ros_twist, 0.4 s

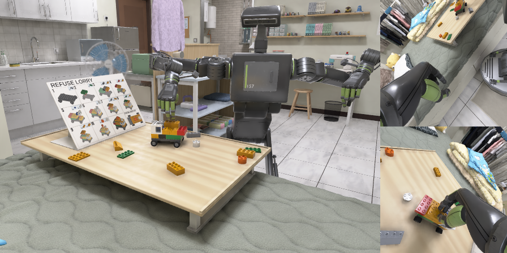R 365 -395 231, 0 -1 -100, 100 -6 0, 8, tips 15 35 124, 24 57 125, 6 58 125, -10 40 66, -21 39 60. L 234 358 275, -1 0 -100, -64 77 0, 6, tips 15 -32 125, 16 -62 125, 6 -43 75, -10 -40 66, -22 -39 60. Base. Camera 1476 -191 529, -95 -11 -29, -11 99 0

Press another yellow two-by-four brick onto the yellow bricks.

right_twist: {linear: {x: 0.000, y: 0.000, z: -0.003}, angular: {x: 0.00, y: 0.00, z: 0.00}}
right_gripper: {position: 0.000}
right_thumb: {thumb_x: 0.002, thumb_y: 0.020, thumb_z: -0.006}
right_index: {index_x: -0.002, index_y: -0.014, index_z: -0.004}
right_middle: {middle_x: -0.001, middle_y: -0.012, middle_z: -0.004}
right_ring: {ring_x: 0.000, ring_y: 0.000, ring_z: -0.006}
right_little: {little_x: -0.002, little_y: 0.000, little_z: -0.006}
left_twist: {linear: {x: 0.000, y: 0.000, z: 0.000}, angular: {x: 0.00, y: 0.00, z: 0.00}}
left_gripper: {position: 0.006}
left_thumb: {thumb_x: 0.000, thumb_y: 0.000, thumb_z: 0.000}
left_index: {index_x: 0.000, index_y: 0.000, index_z: 0.000}
left_middle: {middle_x: 0.000, middle_y: 0.000, middle_z: 0.000}
left_ring: {ring_x: 0.000, ring_y: 0.000, ring_z: 0.000}
left_little: {little_x: 0.000, little_y: 0.000, little_z: 0.000}
cmd_vel: {linear: {x: 0.000, y: 0.000}, angular: {z: 0.000}}
